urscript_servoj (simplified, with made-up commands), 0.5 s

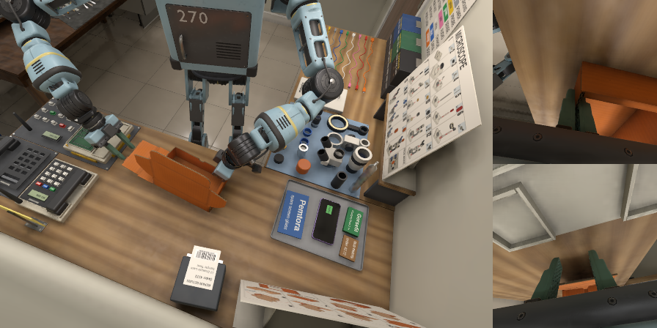R joints 67 65 -92 102 95 -33 -46, 408 -265 836, 20 54 -82, -94 34 0, 42. L joints 67 25 -77 77 84 -71 -65, 463 64 844, -15 -39 -91, 94 -35 0, 3. Torso joints 508. Base. Camera 907 141 1612, -53 2 -85, -7 100 7
right: servoj([1.1701, 1.1327, -1.6099, 1.7870, 1.6630, -0.5845, -0.8033])
right: rq_move(159)
left: servoj([1.1741, 0.4286, -1.3356, 1.3425, 1.4701, -1.2367, -1.1335])
left: rq_move(249)
set_torso([0.508])
set_base([0.000, 0.000, 0.0000])

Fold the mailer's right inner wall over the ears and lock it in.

right: servoj([1.1665, 1.0487, -1.6183, 1.7541, 1.5849, -0.5709, -0.7101])
left: servoj([1.1657, 0.4360, -1.3215, 1.3349, 1.4940, -1.2332, -1.1599])
left: rq_move(254)
